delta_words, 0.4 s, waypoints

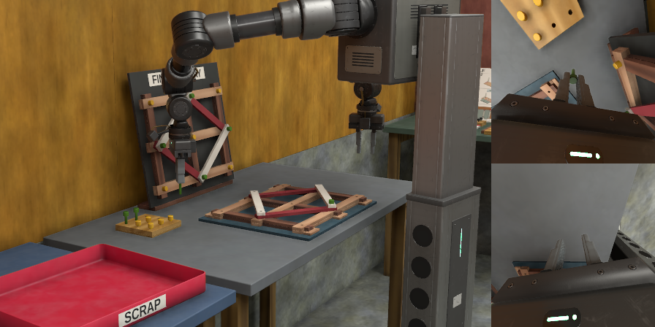R 401 500 2540, 0 100 0, 95 0 -32, 33. L -190 515 2191, -1 100 0, -23 0 97, 14. Base. Camera 1432, 0 21 98, 100 0 0

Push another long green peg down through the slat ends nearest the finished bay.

R right 0 tipaway 0 L right 136 up 16 away 78 tipaway 0 close 14
